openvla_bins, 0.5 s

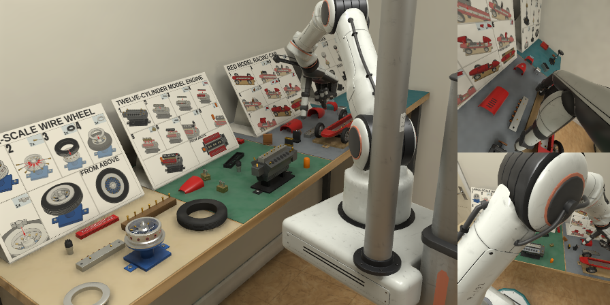R 324 -164 1776, 4 93 37, 62 -31 72, 98, tips 21 -15 175, 22 147 177, 9 62 105, -14 57 94, -31 56 85. Base. Camera 641, -5 -92 -38

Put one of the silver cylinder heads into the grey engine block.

133 145 142 128 127 126 183 128 128 128 128 128 128 128 128 128 128 128 128 128 128 128 128 128 128
